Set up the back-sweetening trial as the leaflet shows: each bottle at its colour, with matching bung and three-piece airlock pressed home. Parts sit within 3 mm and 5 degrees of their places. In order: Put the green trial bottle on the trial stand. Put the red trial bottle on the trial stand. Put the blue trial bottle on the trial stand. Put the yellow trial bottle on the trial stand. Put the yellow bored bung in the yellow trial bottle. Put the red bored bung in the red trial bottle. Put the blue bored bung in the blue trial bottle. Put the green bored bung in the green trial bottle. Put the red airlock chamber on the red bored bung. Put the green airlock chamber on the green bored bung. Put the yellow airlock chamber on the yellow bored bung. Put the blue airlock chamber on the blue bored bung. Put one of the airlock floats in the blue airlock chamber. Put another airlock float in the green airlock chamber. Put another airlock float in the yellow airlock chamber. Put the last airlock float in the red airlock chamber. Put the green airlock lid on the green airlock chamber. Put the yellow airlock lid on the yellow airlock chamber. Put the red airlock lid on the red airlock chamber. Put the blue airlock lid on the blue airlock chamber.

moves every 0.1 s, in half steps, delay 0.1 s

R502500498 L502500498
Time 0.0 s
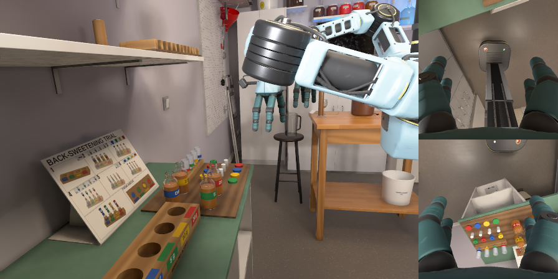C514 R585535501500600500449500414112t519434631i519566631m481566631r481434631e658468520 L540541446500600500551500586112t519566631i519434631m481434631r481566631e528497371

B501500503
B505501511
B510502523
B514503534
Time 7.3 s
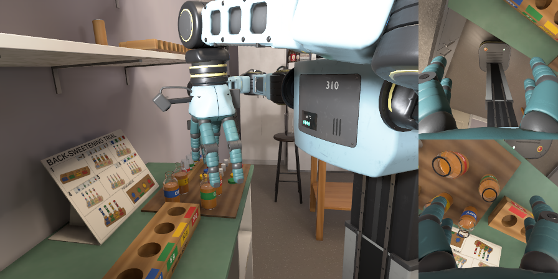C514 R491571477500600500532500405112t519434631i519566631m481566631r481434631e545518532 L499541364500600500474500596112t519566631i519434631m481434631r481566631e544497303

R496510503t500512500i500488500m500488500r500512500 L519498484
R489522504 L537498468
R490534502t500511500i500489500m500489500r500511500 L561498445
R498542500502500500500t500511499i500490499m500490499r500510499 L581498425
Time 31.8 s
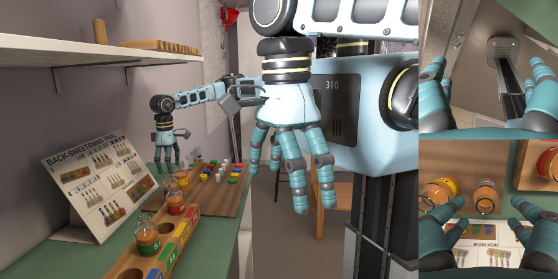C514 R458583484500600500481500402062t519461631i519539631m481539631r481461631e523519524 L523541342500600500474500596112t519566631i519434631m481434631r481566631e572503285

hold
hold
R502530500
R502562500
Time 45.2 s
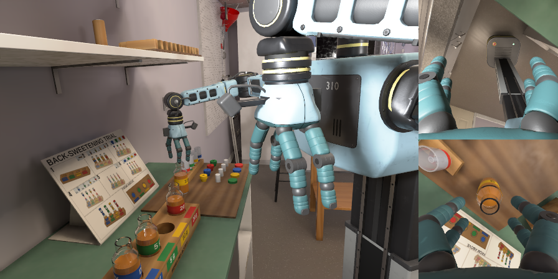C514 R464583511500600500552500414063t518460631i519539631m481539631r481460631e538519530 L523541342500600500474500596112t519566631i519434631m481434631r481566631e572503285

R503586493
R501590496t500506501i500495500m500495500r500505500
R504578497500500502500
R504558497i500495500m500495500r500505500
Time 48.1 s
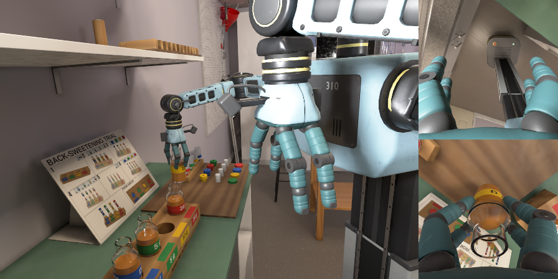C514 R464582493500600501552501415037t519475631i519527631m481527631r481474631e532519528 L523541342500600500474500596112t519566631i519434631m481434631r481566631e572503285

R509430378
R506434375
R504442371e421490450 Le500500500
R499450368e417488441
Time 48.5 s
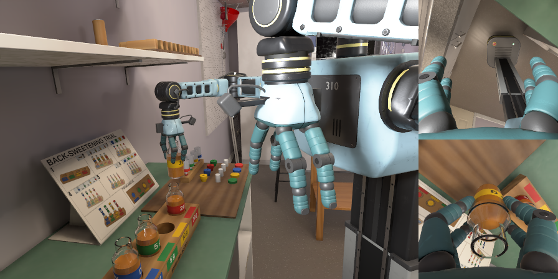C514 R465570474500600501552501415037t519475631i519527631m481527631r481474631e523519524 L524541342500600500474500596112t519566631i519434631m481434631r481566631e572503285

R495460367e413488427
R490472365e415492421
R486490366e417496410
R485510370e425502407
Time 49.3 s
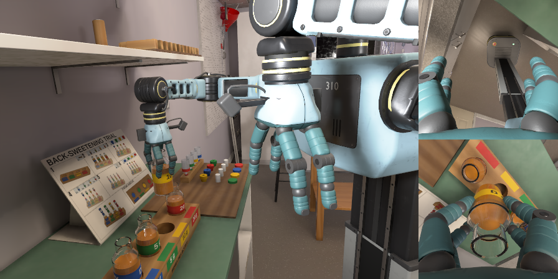C514 R461569433501600501552501415037t519475631i519527631m481527631r481474631e498518499 L523541341500600500474500596112t519566631i519434631m481434631r481566631e572503285

R501580463
R503566475
R504542487
hold
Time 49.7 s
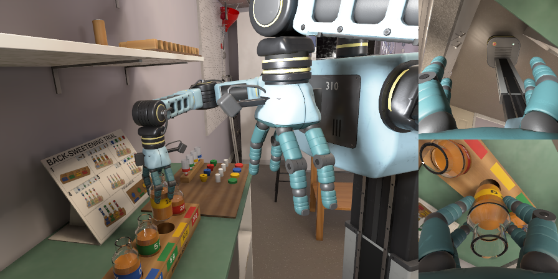C514 R460582424500600501552501415037t519475631i519527631m481527631r481474631e495523492 L523541341500600500474500596112t519566631i519434631m481434631r481566631e572503285

hold
hold
hold
hold
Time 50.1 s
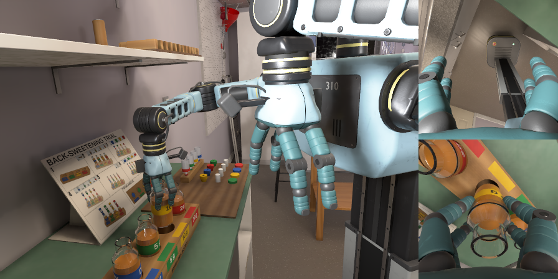C514 R461585424500600501552501415037t519475631i519527631m481527631r481474631e495525492 L524541341500600500474500596112t519566631i519434631m481434631r481566631e572503285

Ri501473490m501474490r501525491
hold
R502498502
Ri501473490m501474490r501525491
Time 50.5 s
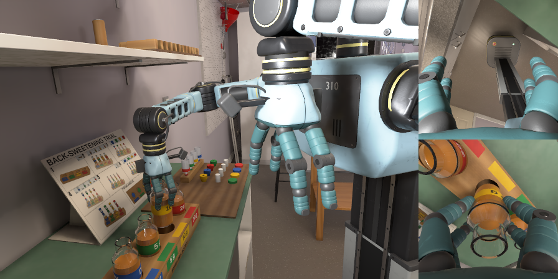C514 R461585424500600501552500415037t519475631i519527631m481527631r481474631e495525492 L523541341500600500474500596112t519566631i519434631m481434631r481566631e572503285

Ri501473490m501474490r501525491
Ri501473490m501474490r501525491
Ri501473490m501474490r501525491
Rt499517495i501473491m501474491r501525491
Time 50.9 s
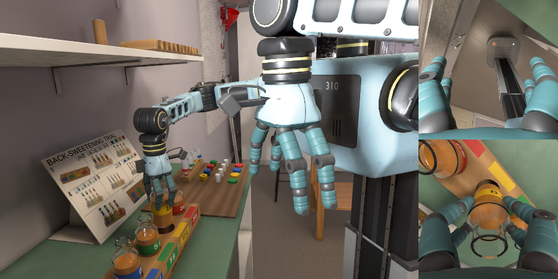C514 R461585424500600501552500415037t519475631i519527631m481527631r481474631e495525492 L524541341500600500474500596112t519566631i519434631m481434631r481566631e572503285

Ri501473491m501474491r501525491
R503500504i501473490m501474490r501525491
R501502506500502498500i501473490m501474490r501525491
R501506506i502473490m502474490r502525491
R501508504i502473491m502474491r502525491
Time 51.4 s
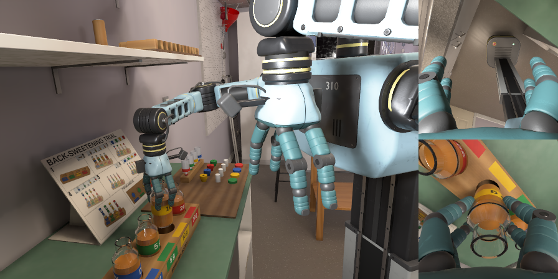C514 R461586424500600501552500415037t519474631i519527631m481527631r481474631e495525492 L524541341500600500474500596112t519566631i519434631m481434631r481566631e572503285

R503510504i502473491m502474491r502525491
R502512502i502473490m502474490r502525491
R502512502i502473490m502474490r502525491
R502512502i502473490m502474490r502525491
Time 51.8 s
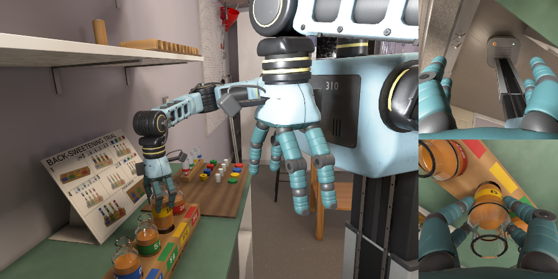C514 R460588425501600500552500414037t519474631i519527631m481527631r481474631e495526492 L523541341500600500474500596112t519566631i519434631m481434631r481566631e572503285

R502510500i502473490m502474490r502525491
R504510499i502473490m502474490r502525491
R504512499i502473490m502474490r502525491
R504512501i502473490m502474490r502525491
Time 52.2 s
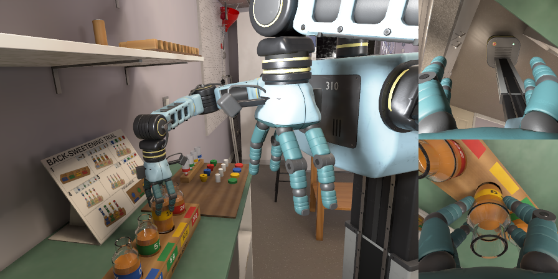C514 R460590424501600500552500414037t519474631i519527631m481527631r481474631e495526492 L524541342500600500474500596112t519566631i519434631m481434631r481566631e572503285

R502512502i502473490m502474490r502525491
R502510502i502473490m502474490r502525491
R502510502498500500500i502473490m502474490r502525491
R502512502i502473490m502474490r502525491
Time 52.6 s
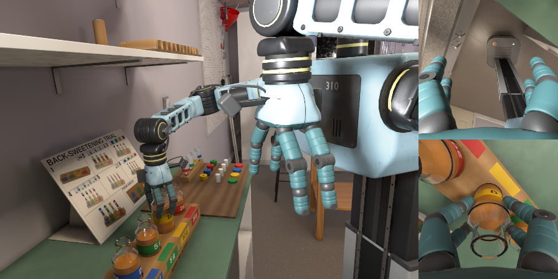C514 R460593424501600500552500414037t519474631i519527631m481527631r481474631e495527492 L524541341500600500474500596112t519566631i519434631m481434631r481566631e572503285

R502512502i502473490m502474490r502525491
R502512502i502473490m502474490r502525491
R502510502i502473490m502474490r502525491
R502510502i502473490m502474490r502525491
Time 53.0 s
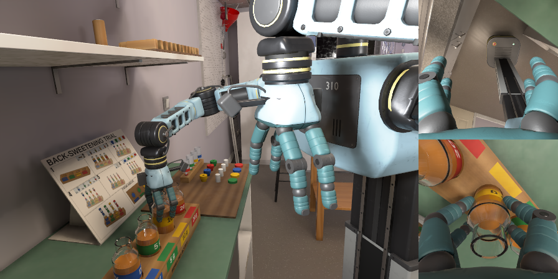C514 R460595424501600500552499414037t519474631i519527631m481527631r481474631e496528492 L524541342500600500474500596112t519566631i519434631m481434631r481566631e572503285

R502510500i502473490m502474490r502525491
R502512500i502473490m502474490r502525491
R502512500i502473490m502474490r502525491
R502510502i502473490m502473490r502525491
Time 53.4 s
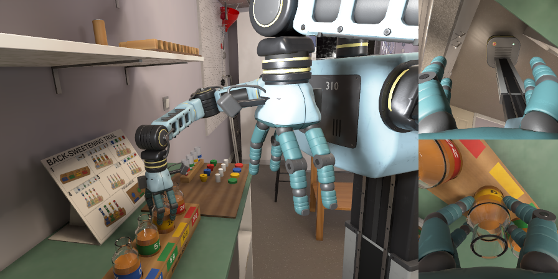C514 R460597424501600500552499414037t519474631i519527631m481527631r481474631e496529491 L524541341500600500474500596112t519566631i519434631m481434631r481566631e572503285

R502506502i502473490m502473490r502525491
Ri502473490m502474490r502525491
Ri502473490m502474490r502525491
Ri502473490m502474490r502525491
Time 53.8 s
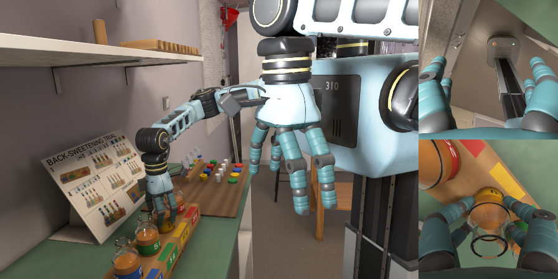C514 R460599424501600500552499414037t519474631i519527631m481527631r481474631e496530491 L524541341500600500474500596112t519566631i519434631m481434631r481566631e572503285

Ri502473490m502474490r502525491
Ri502473490m502474490r502525491
R502500502t500509498i501486496m501486496r501513496
Rt500499500i500499500m500500501r500499500
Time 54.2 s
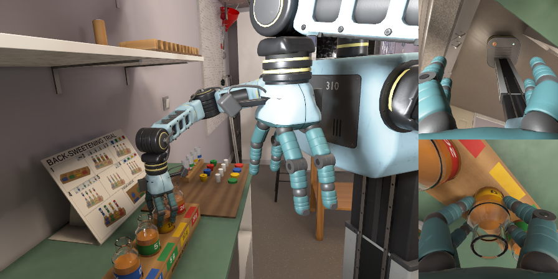C514 R460599424501600500552499414037t519474631i519527631m481527631r481474631e496530491 L524541341500600500474500596112t519566631i519434631m481434631r481566631e572503285

Rt500498500i500502500m500502500r500498500
Rt500496500i500504500m500504500r500496500
Rt500490500i500510500m500510499r500490500
Rt500487500i500513500m500513500r500487500
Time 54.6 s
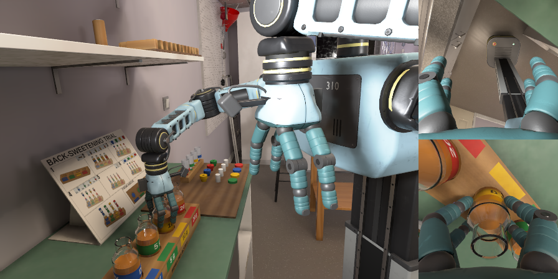C514 R460599424501600500552499414042t519472631i519530631m481530631r481472631e496530491 L524541341500600500474500596112t519566631i519434631m481434631r481566631e572503285

Rt500492500i500508500m500508500r500491500
Ri500503500m500503500r500496500
hold
Ri500499500
hold
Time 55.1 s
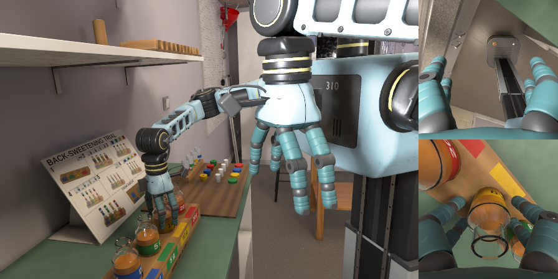C514 R460599425501600500552499414062t519461631i519539631m481539631r481461631e496530491 L524541341500600500474500596112t519566631i519434631m481434631r481566631e572503285

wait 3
R502478502
R504454501
R507420503
R510400508t500505500i500495500m500495500r500505500
R521398524502502500500
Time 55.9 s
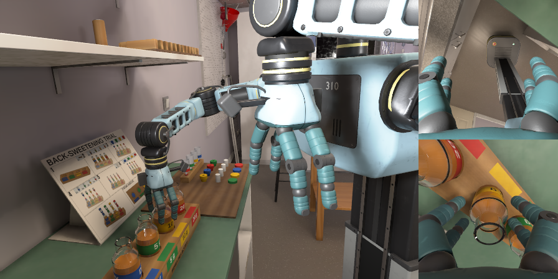C514 R461593425501600499552499414062t519461631i519539631m481539631r481461631e496528492 L524541341500600500474500596112t519566631i519434631m481434631r481566631e572503285

R533412545502506500500t500505500i500495500m500495500r500505500
R543440575500512500500t500505500i500495500m500495500r500505500e541470574
R549468605500516498500i500493499m500493499r500507499
R549492629500520498500t500514497i500479495m500479495r500521495
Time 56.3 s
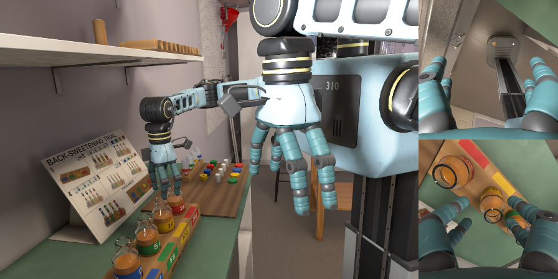C514 R465578430500600500549500413051t519467631i519534631m481534631r481466631e499522500 L524541341500600500474500596112t519566631i519434631m481434631r481566631e572503285

R550508641502522498500t500505499i500493499m500493499r500506499
R544518644502524498500t500497500i500504501m500504501r500495501
R542524645502526498500
R538530643502528498500t500495501
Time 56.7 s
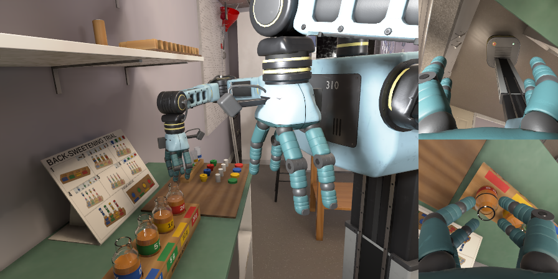C514 R472578452500600499539499408034t519474630i519524630m481524630r481476629e514521517 L524541342500600500474500596112t519566631i519434631m481434631r481566631e572503285

R536534644502530500500r500497501
R536540642502532500500
R535544640502532500500
R533550638502532500500e596490530
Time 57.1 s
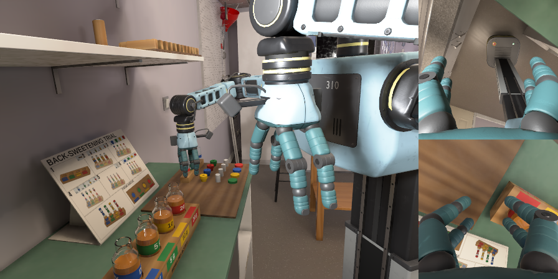C514 R478584475500600499523499403046t519469631i519530631m481530631r481469631e533519528 L524541342500600500474500596112t519566631i519434631m481434631r481566631e572503285

R531552639502530500500e585490520
R530554637502526500500e578494515
R530552637502522500500
R532552636502518502500
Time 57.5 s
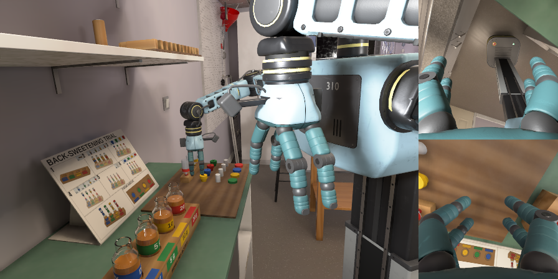C514 R482592498501600499506499400046t519468631i519531631m481531631r481469631e548517532 L524540342500600500474500596112t519566631i519434631m481434631r481566631e572503285

R532550636502512502500
R531548630
R529544621
R526538601
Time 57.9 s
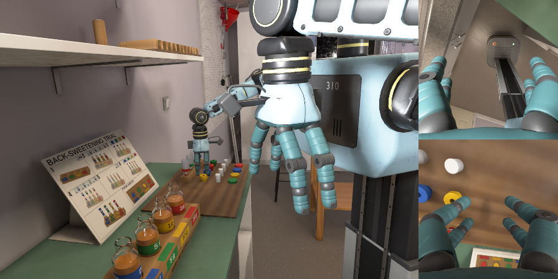C514 R487601520500600499498499400046t519468631i519531631m481531631r481469631e556515533 L524541342500600500474500596112t519566631i519434631m481434631r481566631e572503285

R521530579
R514518550
hold
hold
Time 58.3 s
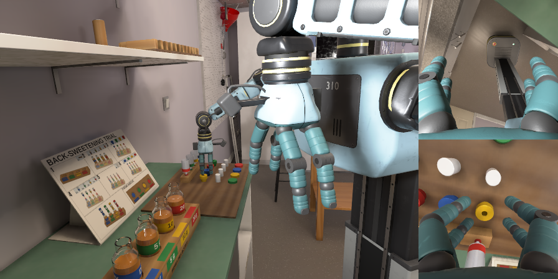C514 R490607535500600499498499400046t519468631i519531631m481531631r481469631e558515533 L523541342500600500474500596112t519566631i519434631m481434631r481566631e572503285

hold
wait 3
R502500498
R501498496
hold
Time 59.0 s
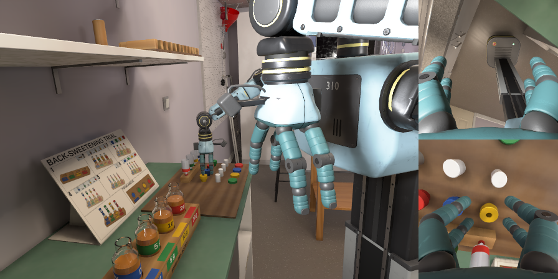C514 R491607536500600500498500400046t519468631i519531631m481531631r481469631e558515533 L524541342500600500474500596112t519566631i519434631m481434631r481566631e572503285

hold
hold
hold
R504518499
R504534499e486512501
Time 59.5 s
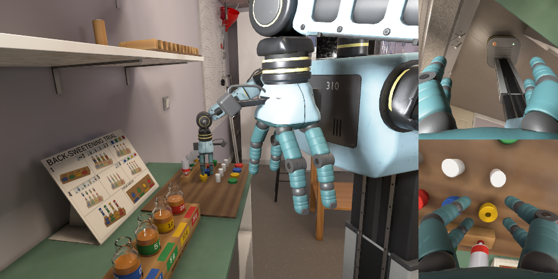C514 R491607535500600500498500400046t519468631i519531631m481531631r481469631e558515533 L524541342500600500474500596112t519566631i519434631m481434631r481566631e572503285

R502538500
R502530500t500506500i500494500m500494500r500506500
R502520498t500503499i500496499m500496499r500505499
Rt500513497i500480495m500480495r500520495
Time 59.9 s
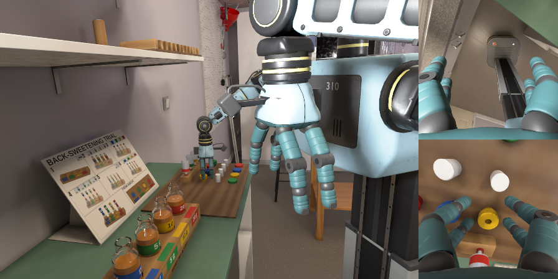C514 R491613535500600500498500400044t519470631i519530631m481530631r481470631e555516533 L523541342500600500474500596112t519566631i519434631m481434631r481566631e572503285

Rt500505500i500495500m500496500r500505500
Ri500497501m500501501r500500501
Rt500501502i500501502m500503501r500497501
R502500500t500507498i500488497m500487497r500514496
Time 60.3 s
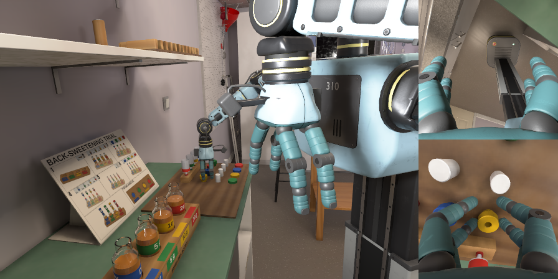C514 R491614535500600500498500400026t519478630i519520630m481523630r481476631e555516533 L524541342500600500474500596112t519566631i519434631m481434631r481566631e572503285

Rt500520492i500471486m500469487r500532486
Rt500527486i500461475m500458475r500543475
Rt500516492i500476485m500464480r500536480
Rt500488505i500519507m500499501r500500501
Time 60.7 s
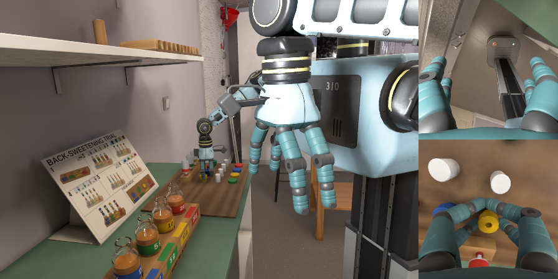C514 R491614535500600500498500400000t519491626i519501623m481520630r481480630e554517533 L523541342500600500474500596112t519566631i519434631m481434631r481566631e572503285

R504492499i500520508
R504480499
R499466486i500509503m500497501
R492454461m500496500r500503500
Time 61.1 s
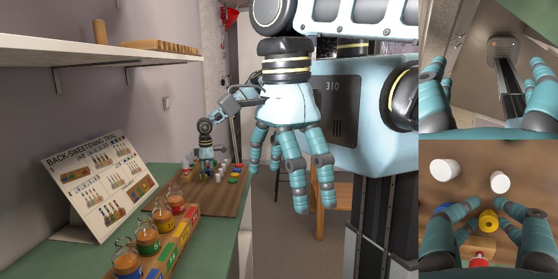C514 R491613535500600500498500400020t519481630i519517630m481522632r481478632e555516533 L523541342500600500474500596112t519566631i519434631m481434631r481566631e572503285

R486444429
R481440400t500501500m500495499r500505499
R475436381m500495499
R473438371m500494498r500506499e471510499
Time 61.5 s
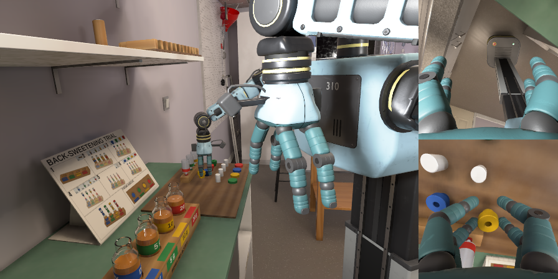C514 R489605526500600500498500400024t519480631i519520631m481522632r481477632e557515533 L524541342500600500474500596112t519566631i519434631m481434631r481566631e572503285

R472438367e461514497
R472440367m500493498r500507498
R474440365498498498500m500493498
R474440365r500508497
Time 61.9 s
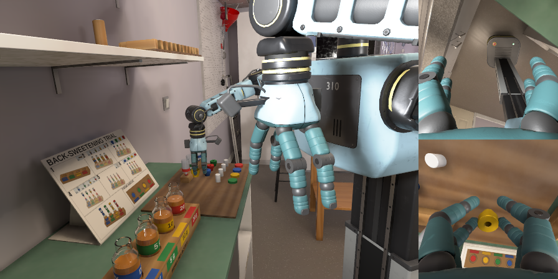C514 R484595505500600501498501400023t519481631i519520631m481522632r481477632e551516533 L523541342500600500474500596112t519566631i519434631m481434631r481566631e572503285

R472440365498494500500
R472440365498492500500m500492497r500509497
R472442365498490500500
R471446363500490500500m500491497
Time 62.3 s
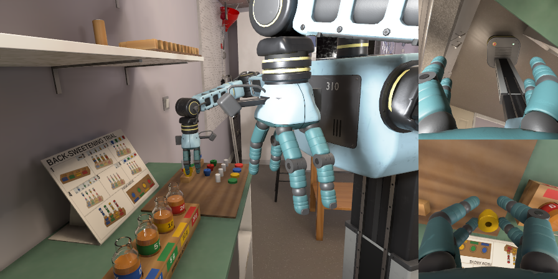C514 R479586483500600500500500400023t519481631i519520631m481522632r481478631e538519530 L523541342500600500474500596112t519566631i519434631m481434631r481566631e572503285

R471450361500492500500r500509497e385504443
R471456359r500510497
R471466359498496500500m500490497
R470476357r500510497
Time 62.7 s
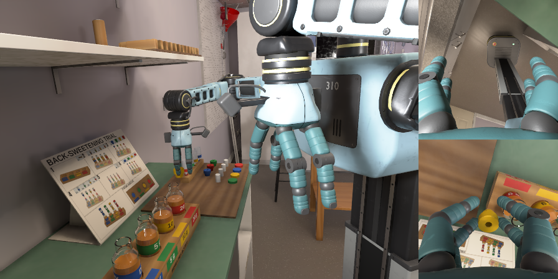C514 R473577461501600501505501400023t519481631i519520631m481522631r481479631e520520521 L523540342500600500474500596112t519566631i519434631m481434631r481566631e572503285

R473488361r500511497
R474500366m500489496
R478508384
R481514404r500512497e450500422
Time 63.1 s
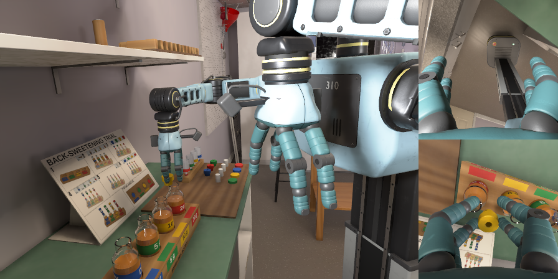C514 R468575438501600500506500400023t519481631i519520631m481521631r481479631e503521506 L523541342500600500474500596112t519566631i519434631m481434631r481566631e572503285

R487514433m500488497e466500439
hold
R499504486r500513497
R502500498
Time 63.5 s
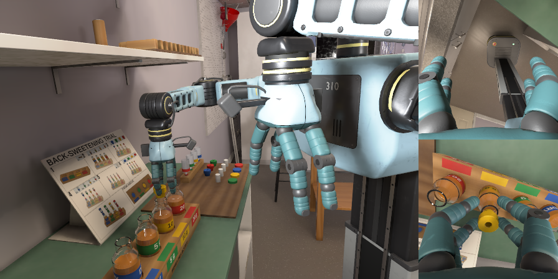C514 R465577425501600500506500400023t519481631i519520631m481522631r481479632e496521495 L524541341500600500474500596112t519566631i519434631m481434631r481566631e572503285

Rm500487496
Rm500486496r500514496
Rr500514495
hold
R501500504m500485495r500515495
